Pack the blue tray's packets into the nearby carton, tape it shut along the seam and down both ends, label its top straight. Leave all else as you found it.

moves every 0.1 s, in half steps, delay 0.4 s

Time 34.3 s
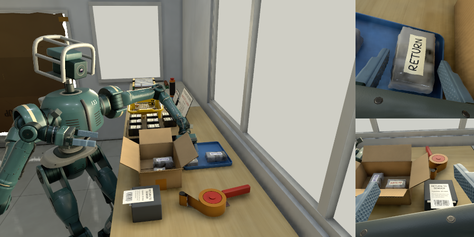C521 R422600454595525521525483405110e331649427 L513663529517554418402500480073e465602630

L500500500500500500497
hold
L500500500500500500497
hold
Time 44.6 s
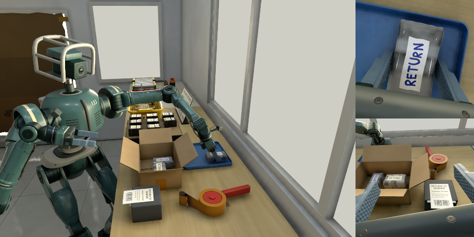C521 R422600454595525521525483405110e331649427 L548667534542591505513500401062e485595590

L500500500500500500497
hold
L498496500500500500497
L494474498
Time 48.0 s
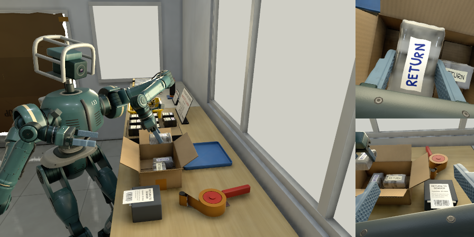C521 R422600454595525521525483405110e331649427 L477637519542591506514500401056e482575583

L500540500
L500522500
L500508502
hold
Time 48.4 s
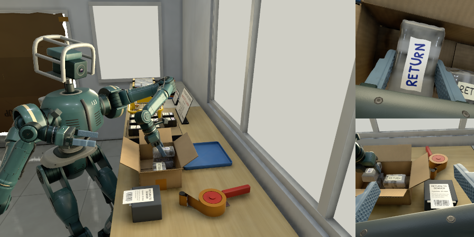C521 R422600454595525521525483405110e331649427 L479653519542591506515500401056e484581581

hold
L500500500
hold
hold
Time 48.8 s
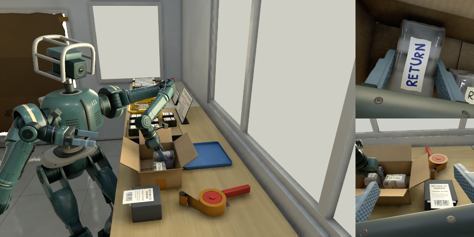C521 R422600454595525521525483405110e331649427 L479657519542591506515500401056e484583581

hold
L500500500500500500513
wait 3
L500494500
L500476502
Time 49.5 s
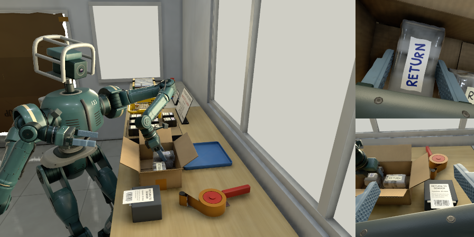C521 R422600454595525521525483405110e331649427 L479657519542590506515500401069e484583581

L500452502
L500426500
L498412498
L490406497e485456511
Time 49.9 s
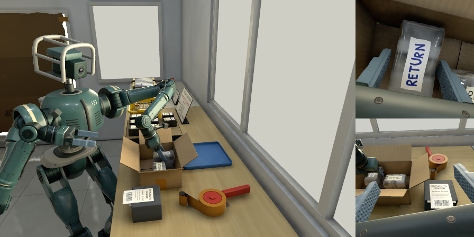C521 R422600454595525521525483405110e331649427 L479655519542591506515500401069e484582581

L482408497e482452505
L472414496
L468426494
L470444496500498500500
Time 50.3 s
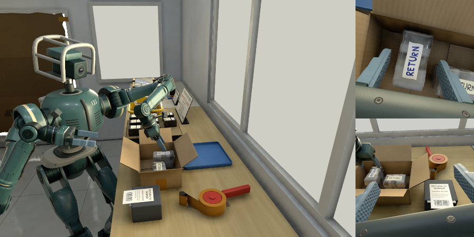C521 R422600454595525521525483405110e331649427 L478637519542591506514500401069e482574585

L478464497
L490484499
hold
hold
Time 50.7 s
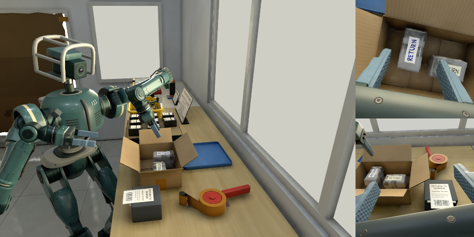C521 R422600454595525521525483405110e331649427 L472621518542590506514500401069e478566584

hold
L500500500
B496496506
B490488519
B482480533
B478474541
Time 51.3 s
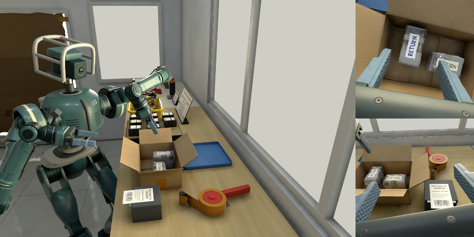C521 R422600454595525521525483405110e331649427 L471619518542590506515500401069e478565583

B477474541
B481478535
B488486523
B496494509
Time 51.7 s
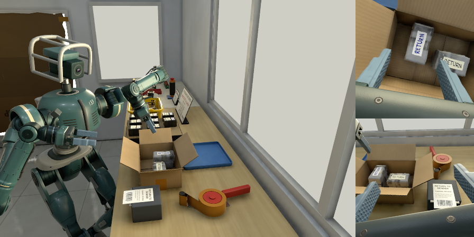C521 R420600457593525527532483407110e331649423 L464619524542591509521500402069e464565591

hold
hold
hold
hold
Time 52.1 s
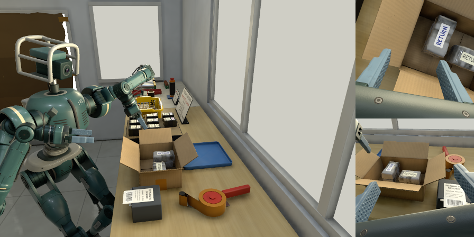C521 R416600460590525535540483410110e331649420 L454619532541590513530500405069e451565597

R512502501500492508500 L502500504498510504460
R528504500501484516500 L504502508497520510460
R540504502501478522500 L507504512495526514460
R544506502501476526500 L507504512495532516460
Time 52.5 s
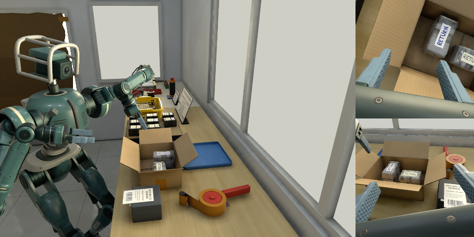C521 R417600460590525535540483410110e331649420 L454619531541590513530500405069e452565597

R546508501499474526500 L507502512493534516460
R546510501499474526500 L507502514493534518460
R544510500501474526500 L507502516495534518467
R542512500502474528500 L507504514495534516500
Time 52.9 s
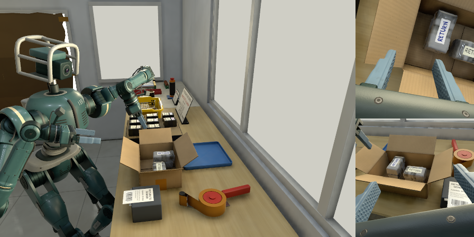C521 R423601460581535546553490416110e341642416 L455619533535594504515499401046e451570606

R542514500502474528500 L507502516493534514500
R544514500501474526500 L507502518491534513500
R544516498501478526500 L509502520486534507500
R546520498501488526500 L513500519484534503500
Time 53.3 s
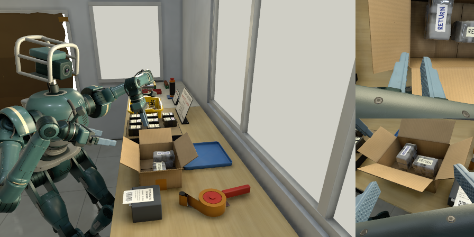C521 R433603461562549561570503428110e355633417 L457619536522597492489494401010e449577615

R550522495501506526500 L511500521482534501500
R552524493499522526500 L511500523482534501500
R554526493499528524500 L514498527482534497500
R554526493501530524500 L516500531482532493500
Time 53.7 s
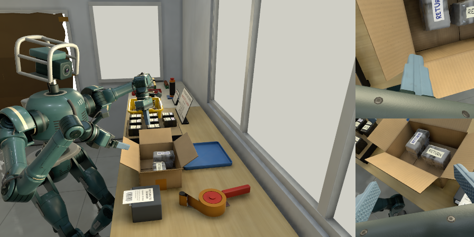C521 R442606460538559571579519442110e368625420 L459620540512597479465484408000e445585625

R552528493501530524500 L516504533479530489500
R550530491501530524500 L514510533479528485500
R550532491501530524500e531488524 L512518533479528483500
R548536493501530524500 L510526532481528483500
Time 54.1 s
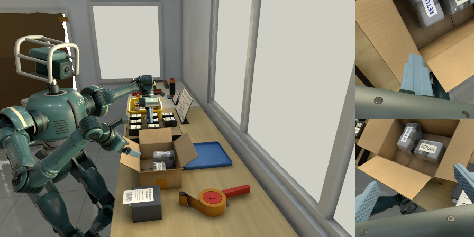C521 R453612459536565566565533432110e375620423 L462619545506593463443473422000e437592635

R548536493499530524500 L512532533483524477500
R546534494499528524500 L514536533484520471500
R538528494501524520500 L514538535486518469500e434540530
R530524496501520516500 L512540533488518469500e437542523
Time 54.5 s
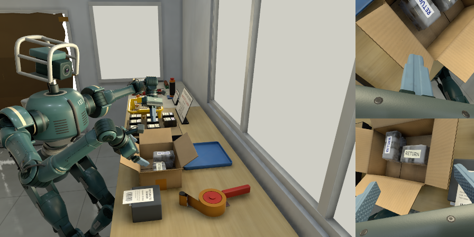C521 R464618458537572559541545420110e381618428 L465622553506585448425469441000e426600644

R516514497 L512540531486518469500
L510540532486516469500
L510532528488514473500
R500500500 L505524520493512478500
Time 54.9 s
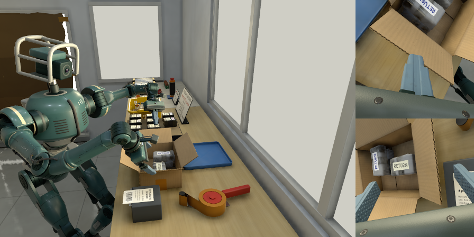C521 R473625456535578553517550415110e386613433 L468630560515576437412481456000e412608651

L505514510
hold
L500500500500500500500
hold
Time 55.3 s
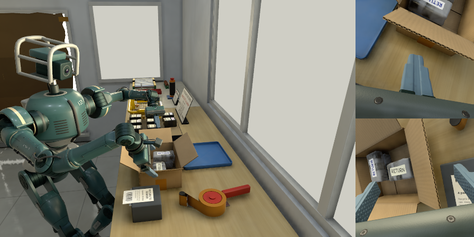C521 R474626456535578551513550414110e387613434 L470637566523566428406497467000e400614653

hold
R498520508 L497514484
R497540516 L496528468500498500500
R495548524 L500528458
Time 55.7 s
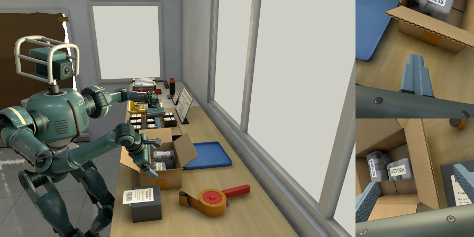C521 R474627456535578551513550414110e387613434 L470639567524564427405500468000e399614653

R496538532500498500500 L502516456e534492492
R494520538 L504500458
R492500542 L506484458
R492476540 L506470462
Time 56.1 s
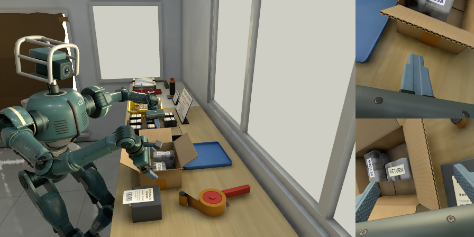C521 R474632459535578551513550414110e385618434 L470642562525564428405500467000e403612653

R494458536 L508458464
R494454538 L508456462
R494460542 L508462458
R493468548 L507472450
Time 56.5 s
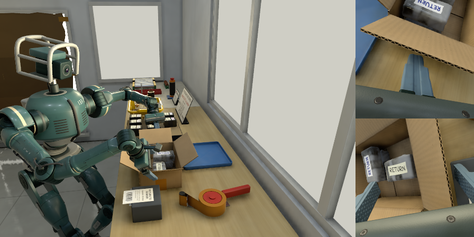C521 R473635467535578551514550415110e385621435 L471641553525565428405500467000e411609651

R491476555 L509482445
R489486559 L509494443
R491498559 L509504443500500498500
R491510559 L507516448
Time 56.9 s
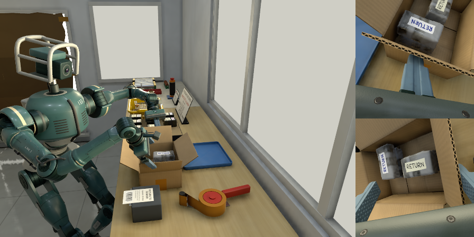C521 R471626476534579551514550414110e387618436 L472633544525565428405500467000e421604647

R491520555e505524520 L507528454
R491532551 L506540460
R492538544 L504548466
R496542536 L503550474
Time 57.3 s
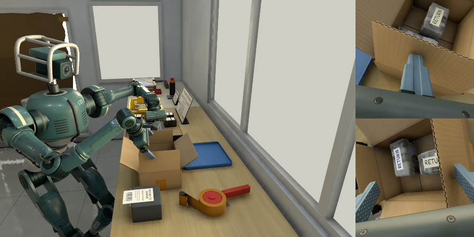C521 R469624488535579551514550414110e389619440 L474632532525565428405500467000e432598640

R497542526500500500500 L501544480
R497536518490500499500 L499528490
R499530512480500497500
R498526508474500497500 L500506504
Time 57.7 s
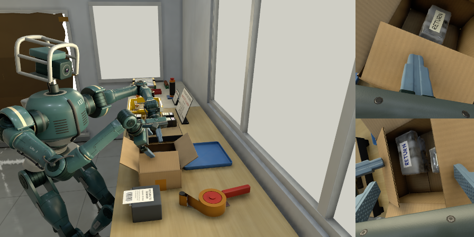C521 R468631498535579551514549414110e389625443 L476641524525564428406500467000e439596634

R498526508470500496500
R500528506468500496500
R500528506468500496500
R500528506470500496500
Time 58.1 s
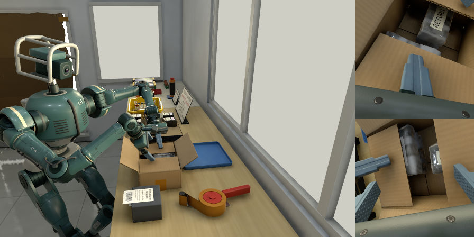C521 R467637501537583542515539409110e390625444 L476645522525564428406500467000e440596632

R500526504472500496500
R500526504478500497500
R500526504488500499500
R500528502496500500500
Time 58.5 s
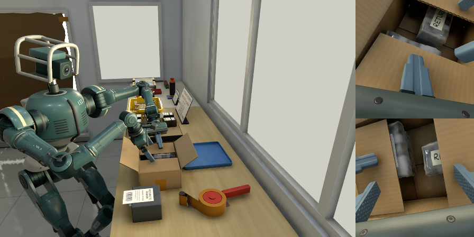C521 R467643503540590520516515402110e393621447 L476645522525564428406500467000e440597632

R500528502
R500520500 L502500502500500500500
hold
R500516500
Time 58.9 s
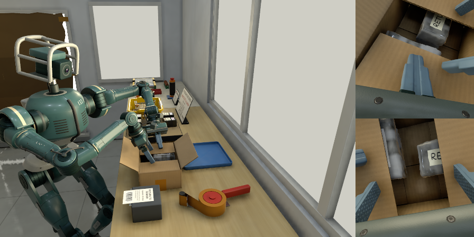C521 R467648503542591507516500401110e394621449 L476645522525564428406500467000e440597632

hold
hold
hold
hold
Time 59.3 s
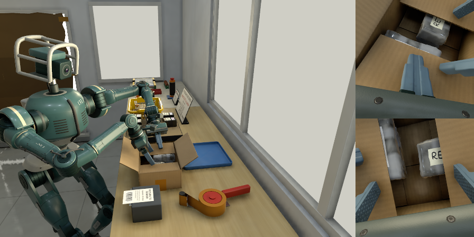C521 R467649503542590508516501401110e393622449 L476645522525564428406500467000e440597632

L504502500
hold
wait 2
R500518500 L508502528
L515504555
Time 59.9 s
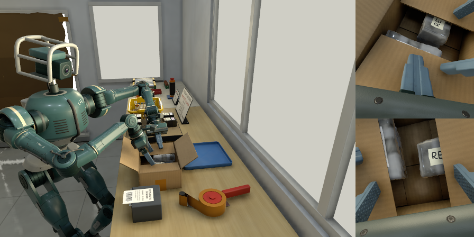C521 R467649503542590508516502401110e393622448 L476645522525564428406500467000e440597632

R500518500 L524506581
L535514596
L557522589
L578530570
L598510541
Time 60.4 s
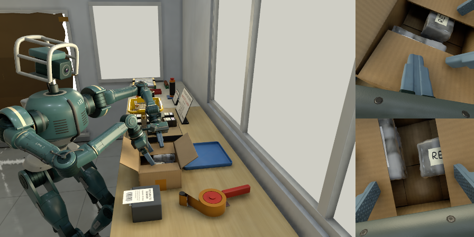C521 R467649504543590509516502401110e393622448 L478645529526563427405500467000e433599639

L603508520
Re500502502 L592508499502500500500e556478453
Re500508506 L571506482
L546500465
